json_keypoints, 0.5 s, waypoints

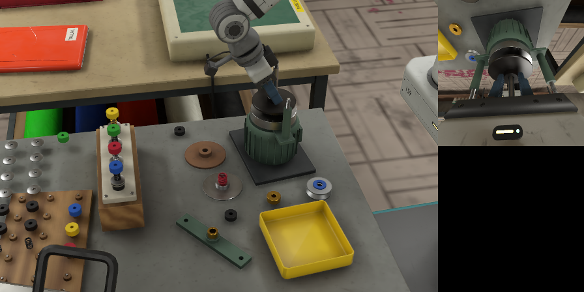R 553 35 176, -47 -3 -88, 6 -100 0, 31. Base. Camera 920 1184 1020, -16 -75 -64, -98 21 0
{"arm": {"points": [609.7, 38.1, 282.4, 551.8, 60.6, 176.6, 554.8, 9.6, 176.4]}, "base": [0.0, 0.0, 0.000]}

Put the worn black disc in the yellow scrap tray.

{"arm": {"points": [609.7, 45.9, 415.3, 552.7, 52.9, 309.5, 553.8, 32.9, 309.4]}}
